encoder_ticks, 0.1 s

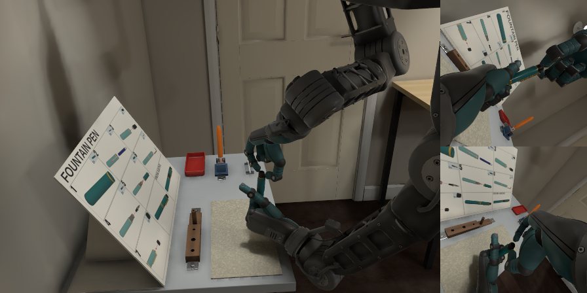R joints -25 -5 -54 108 -61 -105 102, 221 -13 162, 4 -1 -100, 49 -87 3, 12, tips 17 28 107, 19 64 108, 7 44 64, -10 43 57. L joints -10 2 -44 43 -2 74 92, 230 -63 101, 11 -95 31, -98 -15 -11, 0, tips 65 -96 79, 23 -46 56, 5 -44 52, -12 -42 47. Torso joints 576. Base. Camera 309 643 559, 0 -90 -44, -100 3 -6
1764,1995,1438,3278,1355,858,3209,12,17,28,107,19,64,108,7,44,64,-10,43,57,1934,2076,1545,2538,2021,2890,3091,0,65,-96,79,23,-46,56,5,-44,52,-12,-42,47,576,0,0,2048

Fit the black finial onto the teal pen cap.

1765,1995,1438,3278,1355,858,3209,13,18,27,107,18,67,108,7,42,72,-10,40,64,1933,2077,1545,2540,2021,2888,3092,0,65,-95,80,23,-49,55,5,-49,52,-13,-45,46,576,0,0,2048
